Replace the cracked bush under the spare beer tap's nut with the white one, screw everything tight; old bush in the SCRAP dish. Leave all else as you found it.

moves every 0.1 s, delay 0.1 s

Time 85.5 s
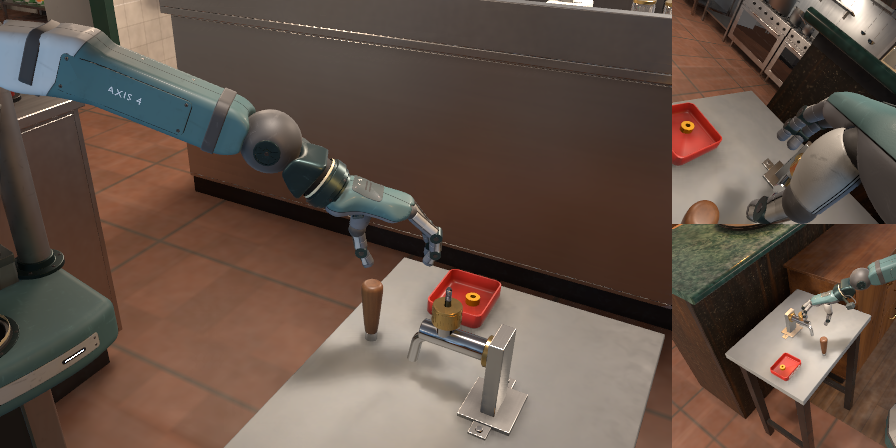C529 R515624443522597510596480482068t515505624i523588626m507588625e391553443

R486523523493488512500
R492521516494490512500
R496517510494491511500
R499511505496494507500
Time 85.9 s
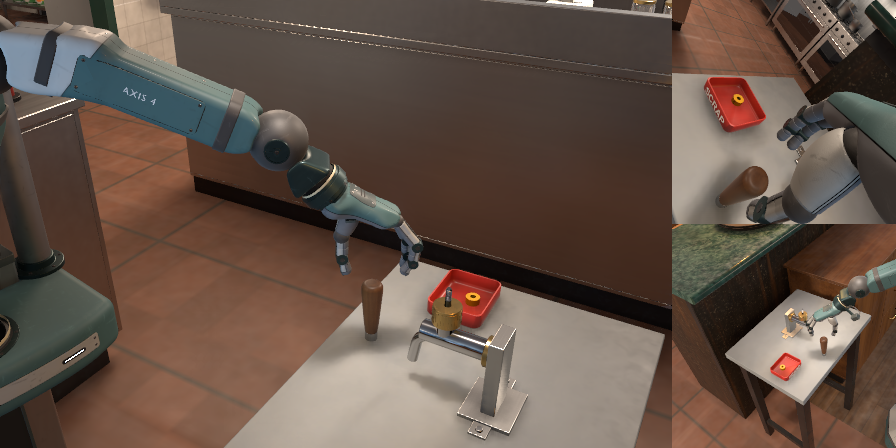C529 R509633451504600502600496499068t515505624i523588626m507588625e393553445

hold
R500500501500500501500
hold
R500500500
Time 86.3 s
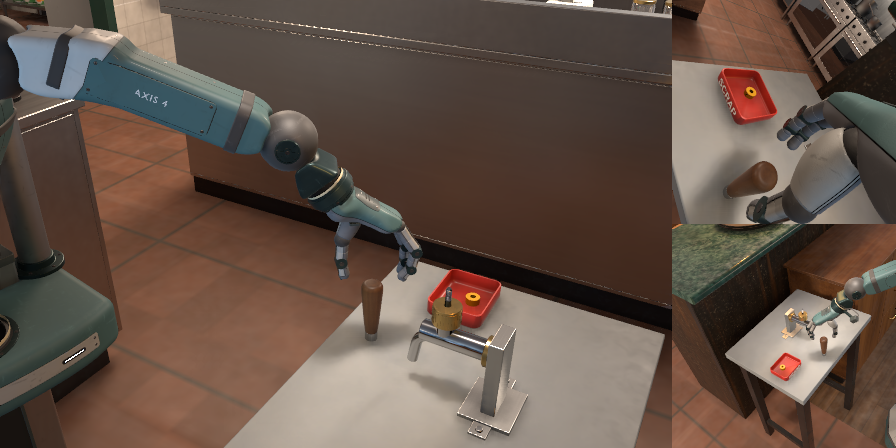C529 R509635452500600500600500502068t515505624i523588626m507588625e396555445

hold
hold
hold
R500500499
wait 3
R500509499t500514500i500489500m500488500
R500518499
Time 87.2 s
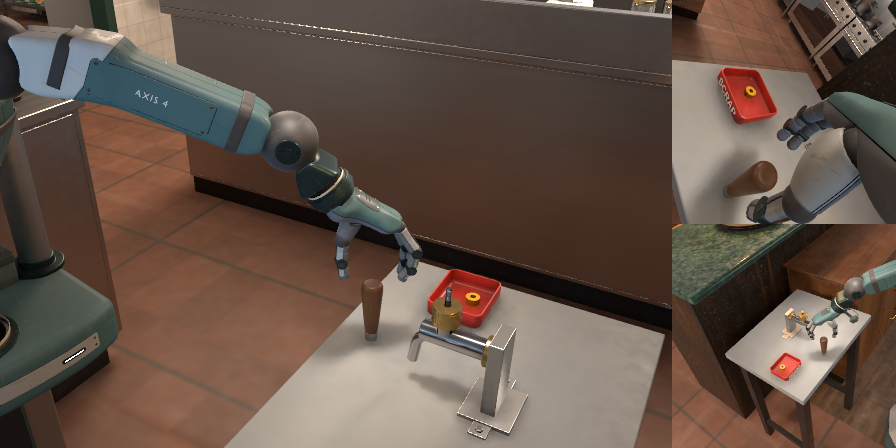C529 R509635452500600500600500502067t515506624i523588626m507588625e396555445

R500521499t500513500i500489500m500488500
R499516500t500510500i500488500m500488500
R499508500t500509500i500488500m500488500
Rt500509500i500489500m500493500
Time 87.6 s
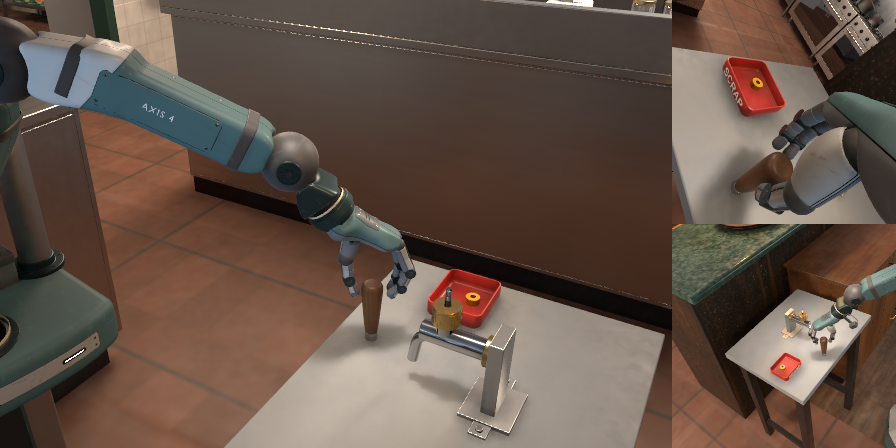C529 R509642451500600500600500502035t515522624i523572626m507571625e398556445

Rt500503500m500495500
Rt500501499i500499499m500499499
Rt501506498i500498498m500496498
Rt501509498
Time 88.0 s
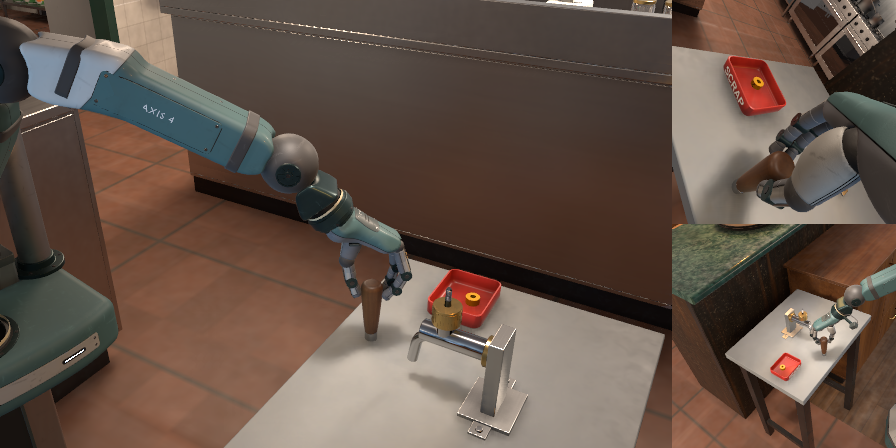C529 R509642452500600500600500502027t515524624i524566625m507567625e398556445

Rt501509498i500496499m500495499
hold
R500498500
R501491500
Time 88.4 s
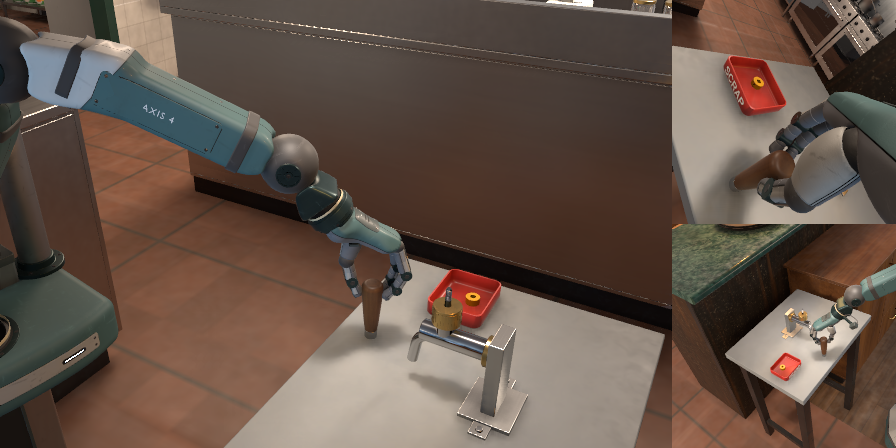C529 R509642452500600500600500502026t516525624i524565625m507566625e398556445

R501483499
R503474495500501500500
R507466491500502500500
R512460485500503500500
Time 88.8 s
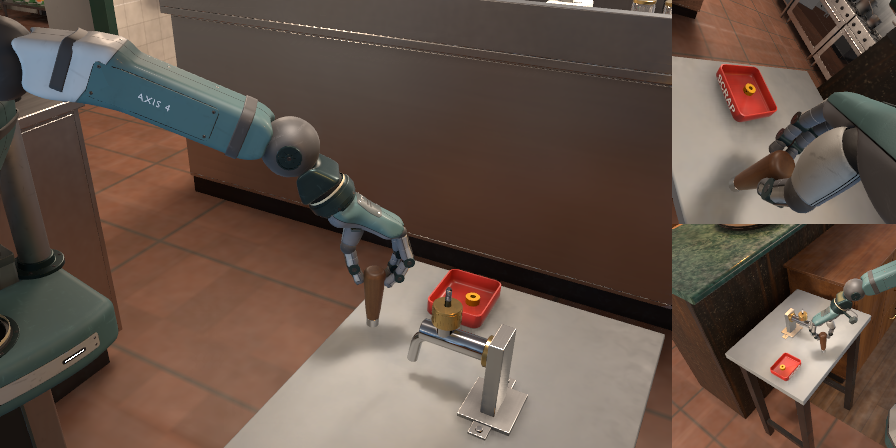C529 R510635450500600500600500501026t516525624i524565625m507566625e397555445

R515456481500504500500
R518454478500504500500t500510498i499496499m499494498
R520455476500504500500t500511497i499495499m499493497
R521457473500504500500t500512497
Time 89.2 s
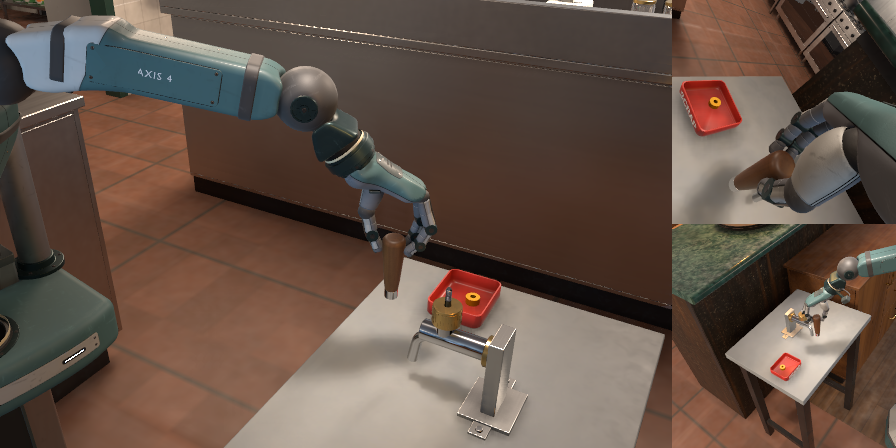C529 R516617443499600500600501496025t515525624i524565625m506566625e398556444

R522459472500505500500i499494499
R522462472500505499500
R522468473500504499500i499495499m500493498
R519477476500503500500
